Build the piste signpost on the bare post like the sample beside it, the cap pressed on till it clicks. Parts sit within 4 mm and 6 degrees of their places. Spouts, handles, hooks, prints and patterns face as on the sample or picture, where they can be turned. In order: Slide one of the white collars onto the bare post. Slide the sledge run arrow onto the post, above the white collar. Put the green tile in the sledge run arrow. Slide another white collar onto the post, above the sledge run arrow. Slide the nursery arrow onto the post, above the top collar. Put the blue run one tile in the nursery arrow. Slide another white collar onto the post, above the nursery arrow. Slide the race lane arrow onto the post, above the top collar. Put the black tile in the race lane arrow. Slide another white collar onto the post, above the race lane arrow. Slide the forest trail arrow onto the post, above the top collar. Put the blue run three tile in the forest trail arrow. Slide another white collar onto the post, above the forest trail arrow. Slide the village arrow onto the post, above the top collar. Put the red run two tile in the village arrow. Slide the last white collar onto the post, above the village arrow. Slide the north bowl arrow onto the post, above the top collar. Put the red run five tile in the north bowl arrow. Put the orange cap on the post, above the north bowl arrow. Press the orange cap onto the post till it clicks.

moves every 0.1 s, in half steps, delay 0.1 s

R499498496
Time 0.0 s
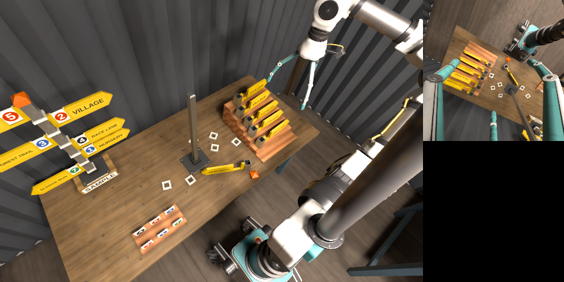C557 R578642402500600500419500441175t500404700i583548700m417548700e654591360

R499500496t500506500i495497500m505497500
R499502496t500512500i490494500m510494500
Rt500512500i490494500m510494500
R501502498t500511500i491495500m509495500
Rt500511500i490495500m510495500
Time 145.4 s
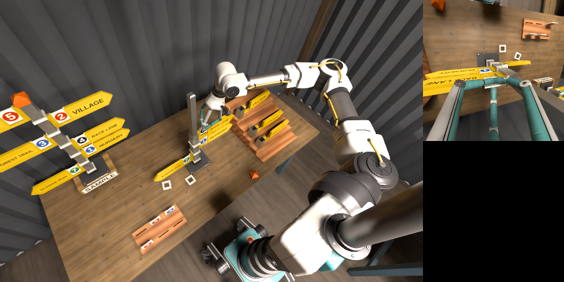C557 R495707400473595484404471492000t500496699i505503699m492505699e606630403

R499514498
R499514498
R499514496
R499512496
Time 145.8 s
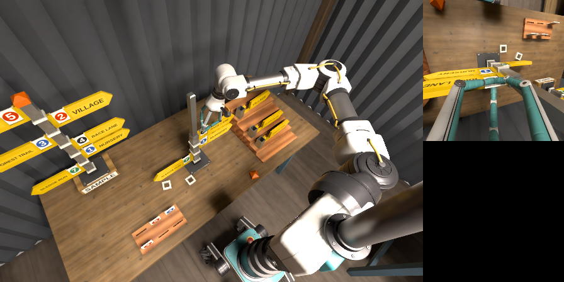C557 R495709400473595484404472492000t500496699i505503699m492505699e606631403

R499508496
hold
hold
hold
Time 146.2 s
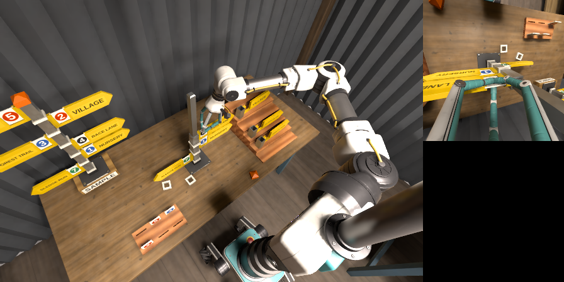C557 R495711399473595484404472492000t500496699i505503699m492505699e605632403

Rt500509496i488493495m512492495
R501498498t500504498i496497498m505497498
Rt500499500i501500500m499500500
Rt500499500i501501500m499501500
Rt500498500i501501500m499501500
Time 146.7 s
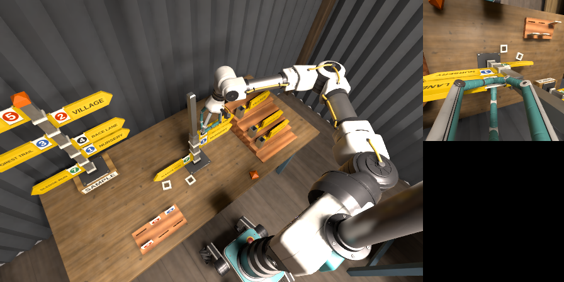C557 R495711400473595484404471492003t500495699i506503699m490506699e606632403

Rt500498500i502501500m499501500
Rt500494500i504503500m496502500
Rt500492500i506503500m494503500
Ri505503500m496502500
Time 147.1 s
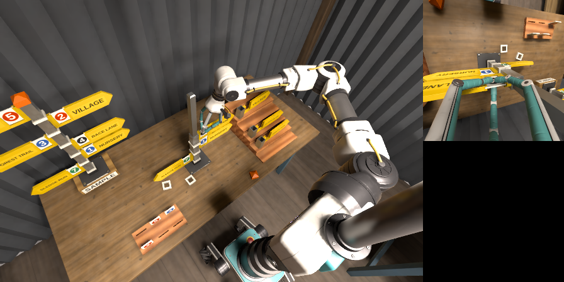C557 R495711400473595484404472492014t500488699i510506699m486509699e606632403

Rm499500500
Rm502498500
hold
R499494498
R499482496
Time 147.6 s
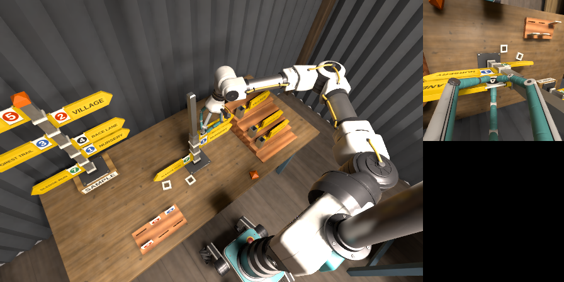C557 R495711400473595484404472492018t500485699i513508699m486508699e606632403

R499468496t500497500i503502500m498502500e500480500
R502454492502500499500t500491500i508504500m493504500
R506446485502498499500t500486500i512507500m488507500
R517452461505494497500t500483500i515508500m485508500
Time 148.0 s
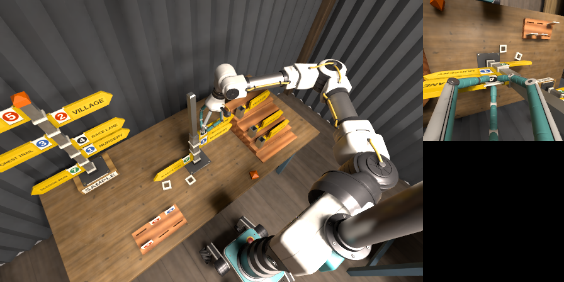C557 R495706399473595485404472492029t500479699i518510699m482510699e606628403

R529464433509490496500i511506500m489506500
R534490400514482496500m494504500
R532514378516474494500
R516542368517470492500i501501500e477508502
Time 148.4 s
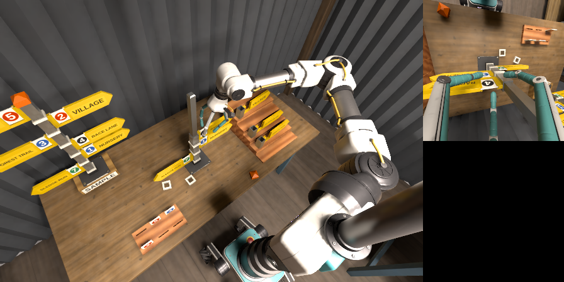C557 R499702389475596488405474485058t500465699i531517699m470518699e608626403

R498562368517466492500e448516502
R475578376517466492500e415526501
R455588386514464494500e393540495
R436596401514464494500e375548488
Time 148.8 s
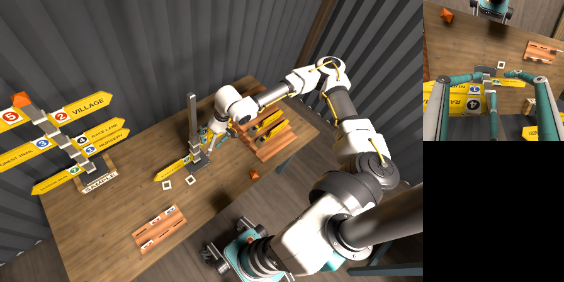C557 R499711370481598493408480466059t500465699i531518699m469518699e596630403

R422596416512464493500e367548479
R410598427513464491500
R401596437511464491500
R396596448509464490500
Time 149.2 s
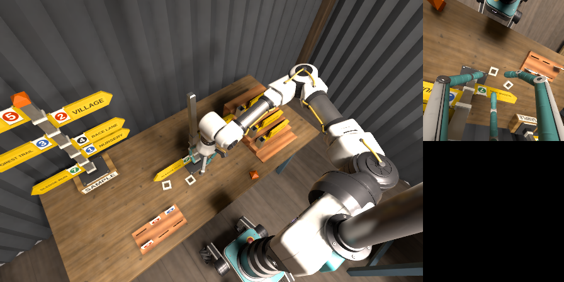C557 R488727358487599497416487448059t500465699i531518699m469518699e574637399

R392594457508464492500
R387594464507464491500
R384592469506464493500e377548422
R384592476505464491500
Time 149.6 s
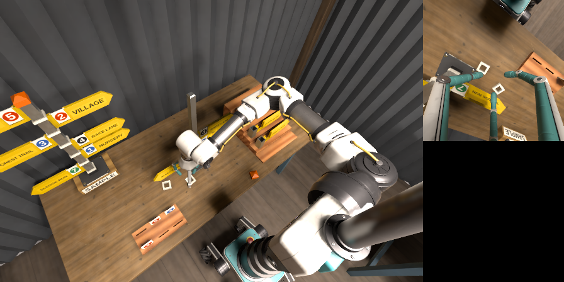C557 R471742351493600499427494432059t500465699i531518699m469518699e553645389

R387590481504464493500
R399582488504470493500
R419574494502478494500
R443558496501486496500
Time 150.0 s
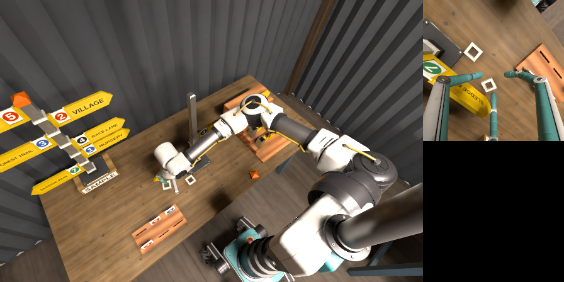C557 R454756349498600499441499419059t500465699i531518699m469518699e537653374

R466544497501492498500
R484526498
R494514498502498501500
hold
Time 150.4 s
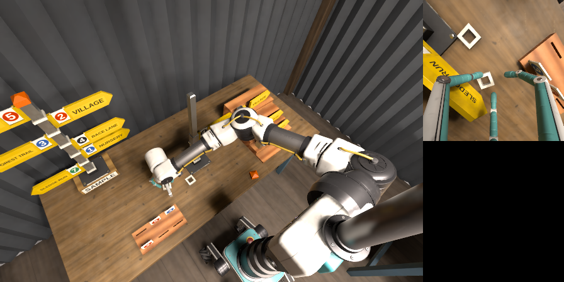C557 R449764349500600499445500417059t500465699i531518699m469518699e532657368

hold
hold
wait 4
R500498500
hold
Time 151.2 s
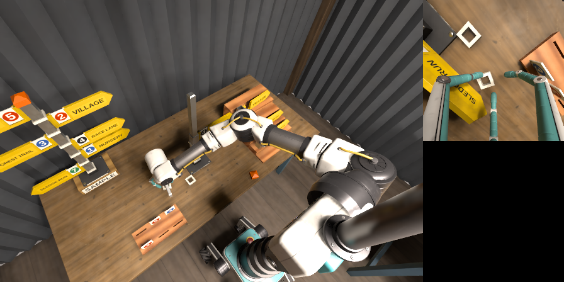C557 R448764349500600500445500417059t500465699i531518699m469518699e532657368

hold
R500510500
R500522500500502500500
R500536500
R501542498t500502500i498499500m502498500
R501540498t500507500i493496500m507496500
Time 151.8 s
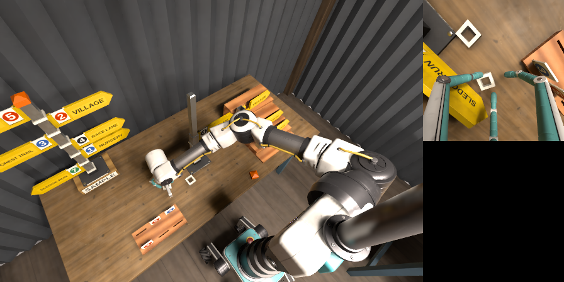C557 R448768349500600500444500417059t500465699i531518699m469518699e532660366

R501532498t500501500i499499500m501499500
Rt500505500i493496499m507496499
Rt500508498i490494497m510493497
Rm511493498
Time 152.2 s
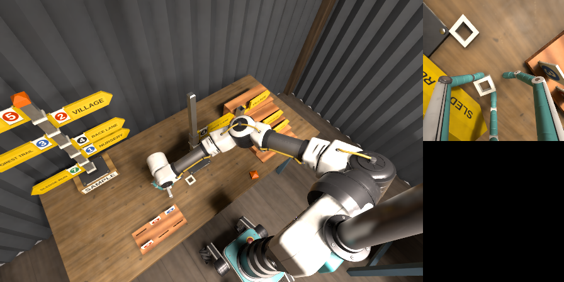C557 R448772349500600500444500417048t500469699i525515699m473516699e532663364

R501502498t500509499i493496499m511493498
Rt500508499m510492498e493496496
Rm509491498
Rm508490498
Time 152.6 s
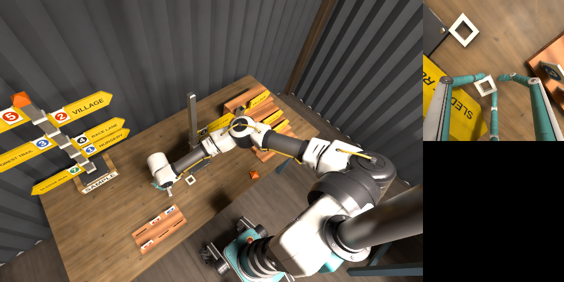C557 R448772349500600500444500417039t500471699i516509697m476517699e531662364

hold
hold
R501488496
R504476495m507489498
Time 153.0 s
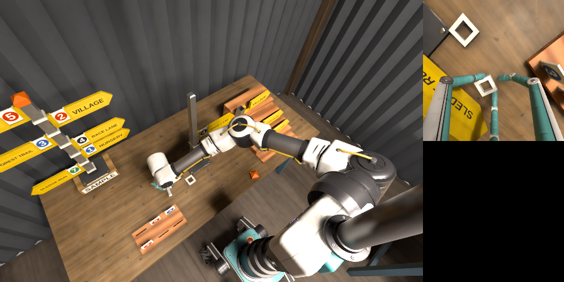C557 R448772349500600500444500417038t500471699i516509697m476517699e531662364

R511464489501500498500
R523458477
R541446458501496496500
R557430445501494496500
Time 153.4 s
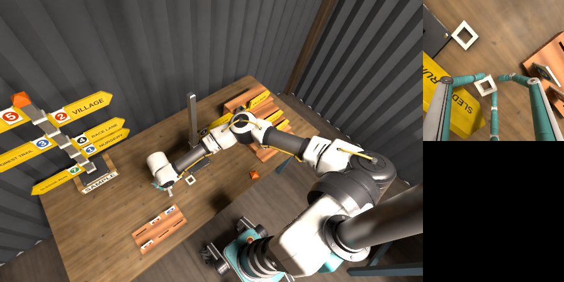C557 R451767347500600500444500417038t500471699i516509697m476517699e533658368

R567406440502492494500e527438551
R567386448502490494500e525426551
R558370462500488494500m507488497e522416546
R550360477500488494500
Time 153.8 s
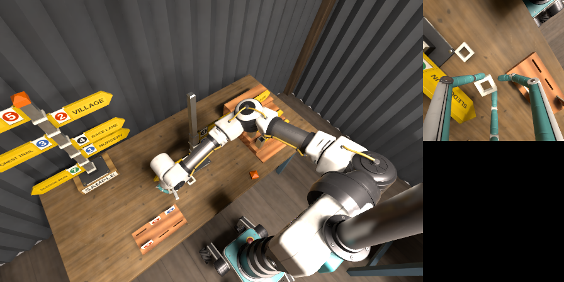C557 R461751339502600501449502414039t500471699i516509697m476516699e537648376

R540352490500488494500
R533348501500488494500
R524348511500488494500
R519348520500488494500e521412521
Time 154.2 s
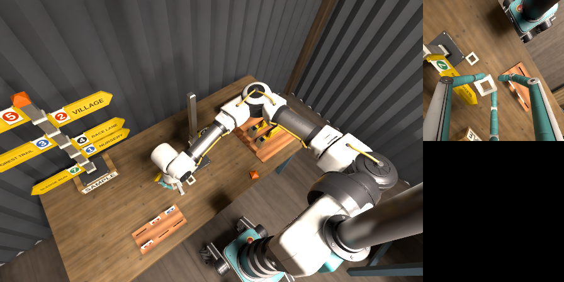C557 R467728338505600501454504411039t500470699i516509697m476516699e541635382

R515348527499488496500e522408517
R514348533499488496500
R513350537499488498500
R511352541501488498500m506488497
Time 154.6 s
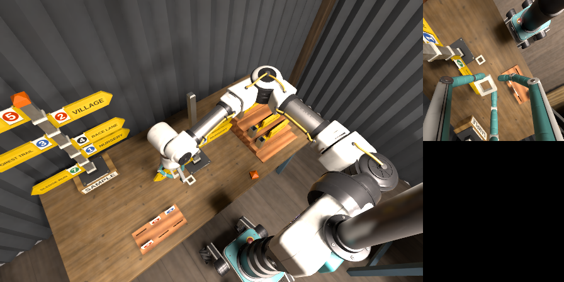C557 R469705343506600501460504408039t500470699i516509697m476516699e546621385

R510354546501490498500
R509354550500490500500
R510356555500490500500e532430505
R511358557500490500500e534432503
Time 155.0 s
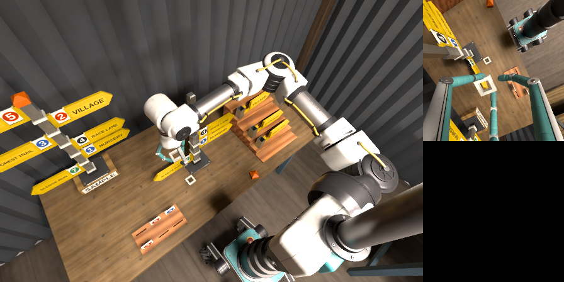C557 R471682351506600502466504406039t500470699i516509697m474515699e551610386

R512360561499490502500e534438503
R513360564498490501500e535442502
R516364569497492503500e535446502
R519366574499492504500e541430495
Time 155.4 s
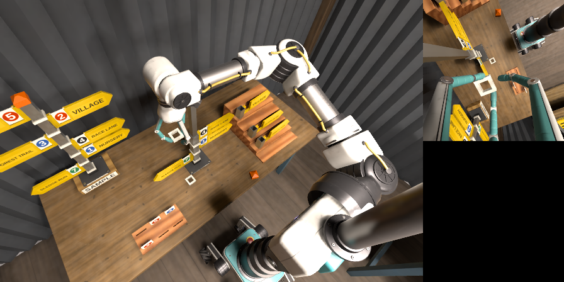C557 R473661362505600501470502404039t500470699i516509697m474515699e557600387

R524370577499492504500e544426492
R530372579501492504500e549418487
R537382583501492504500e553426488
R545398585501494504500e555446497
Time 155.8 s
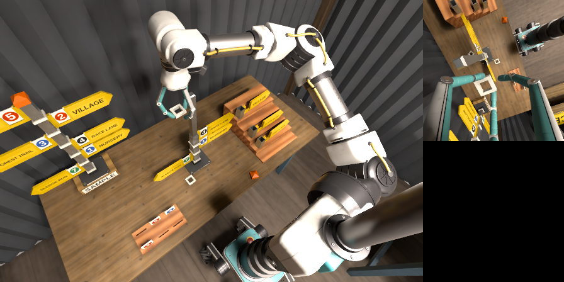C557 R477641375502600500475501403039t500470699i516509697m474515699e564588385

R550426581499494504500e556470507
R551456568499496504500
R542488549
R528508527m509489497
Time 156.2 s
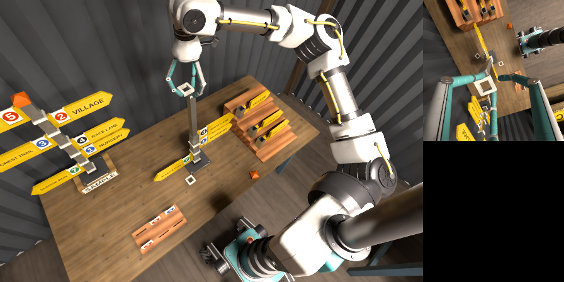C557 R484632387500600500477500403039t500470699i516509697m474515699e573584387

R514512510
R504508501
hold
hold
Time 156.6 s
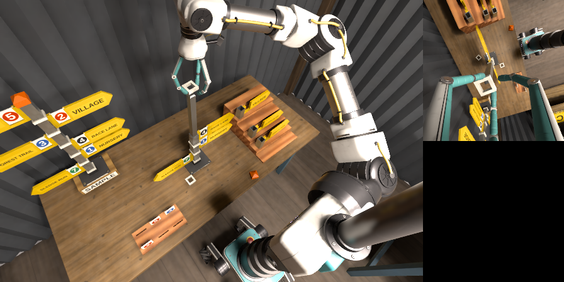C557 R486634388500600500477500403039t500470699i516509697m474515699e575586388

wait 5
R500498494
hold
hold
R499496496
hold
hold
R499502496500504500500
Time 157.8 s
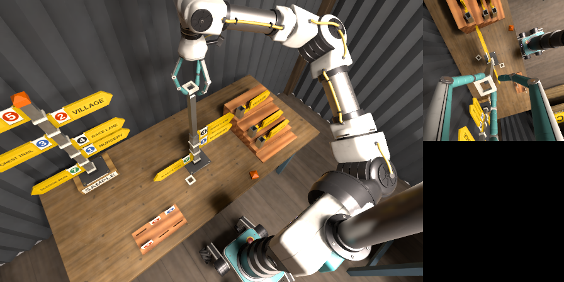C557 R486634388500600500477500403039t500470699i516509697m474515699e575586388

R498506493502506501500
R498514491502510499500
R498520491502510499500
R500526494
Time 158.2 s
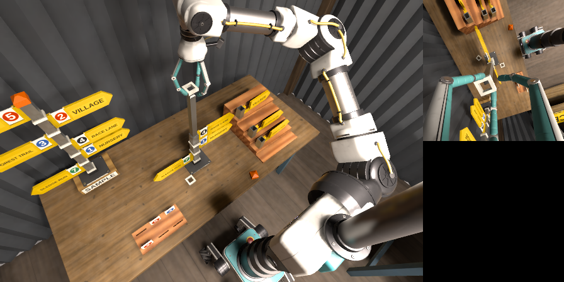C557 R486636388501600501473501404039t500470699i516509697m474515699e574586388

R499530496
R501534496
R501540496503500503500e513516512
R502552494509500507500e523516515
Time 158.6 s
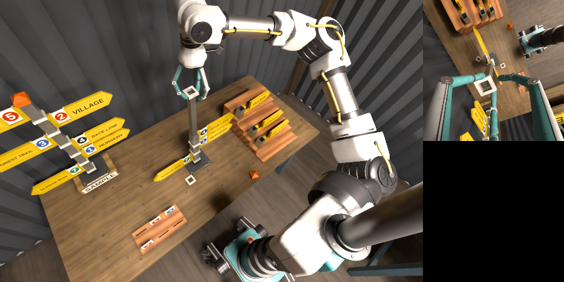C557 R486641387501600501472501404039t500470699i516509697m474515699e575588390

R502566492514500510500
R505588491519500514500
R505610489524500519500
R505626489528500520500e543550531
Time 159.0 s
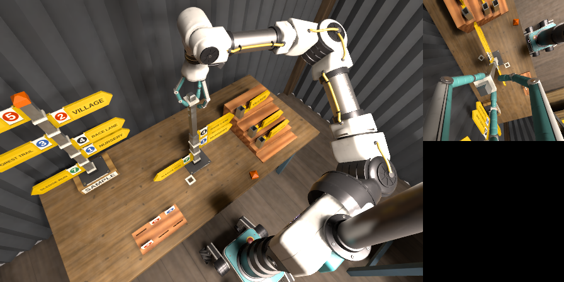C557 R486654388494599510471508405039t500470699i516509697m475515699e580592393

R503634488525500522500e537556529
R503634490518500516500e524558525
R500636492
R500636494
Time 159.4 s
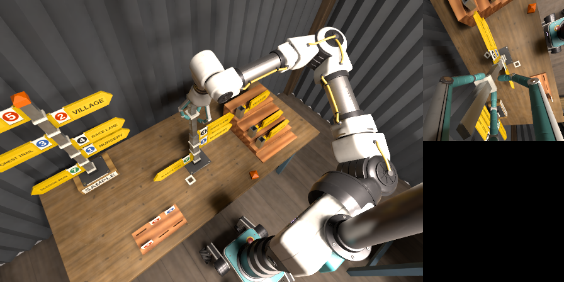C557 R486675387485597521470516406039t500470699i516509697m475515699e585601397

R499634496
R501622496
R501608496e495556511
R501584496
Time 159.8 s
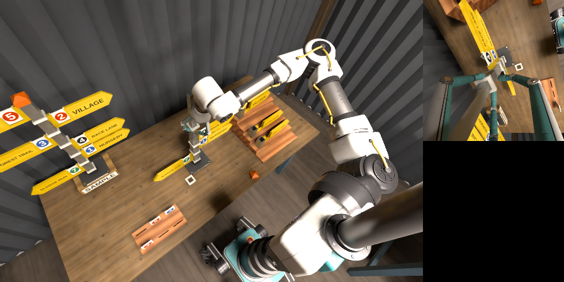C557 R486695387485596522470516406039t500470699i516509697m475515699e583612400

R499566496
R499548496
R499534496
hold
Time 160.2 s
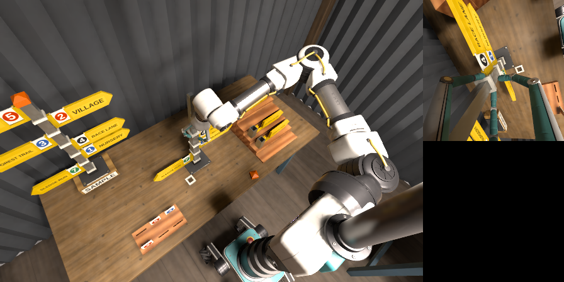C557 R486704387485596522470516406039t500470699i516509697m475515699e582616400

hold
hold
hold
R501500498t500506499m506492498
Rt500502500m502497500
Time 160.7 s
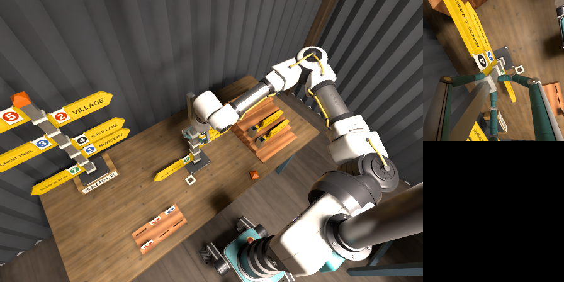C557 R486705387485596522470516406039t500470699i516509697m475515699e582617400

Rt500499500m499500500
Rt500499500i501501500m499501500
Rt500498500i502501500m499501500
R499496498t500498500i503502500m498501500
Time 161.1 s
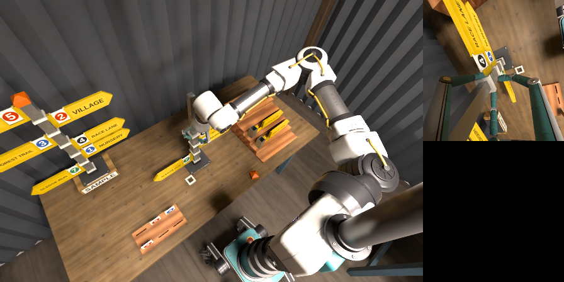C557 R486705387485596522470516406043t500468700i517510697m473516699e582617400

Rt500495500i507504501m495502500
Ri511506502m496502500
Rt500498500i511506502m498501500
hold
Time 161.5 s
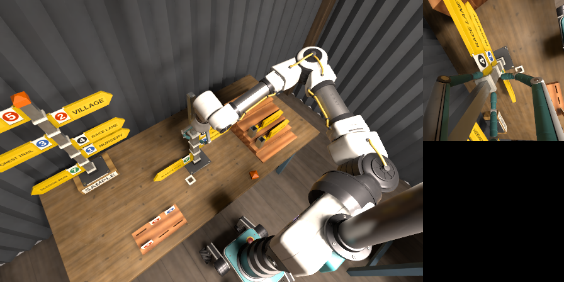C557 R486705387485596522470516406056t500463699i527516699m469518699e582617400

hold
hold
R499494496i501501500
R499482496
R501468496
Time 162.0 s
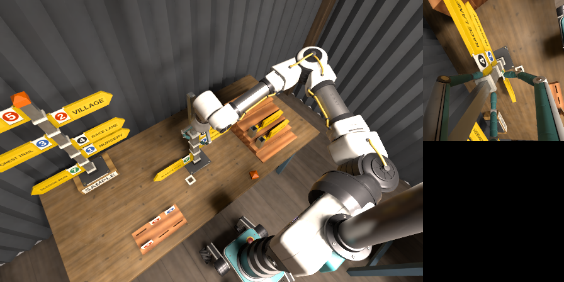C557 R486705387485596522470516406059t500464699i531518699m469518699e582617400

R505458491
R515460485500502500500
R536480477498508499500
R560506473494516500500t500503500i498499500m502499500
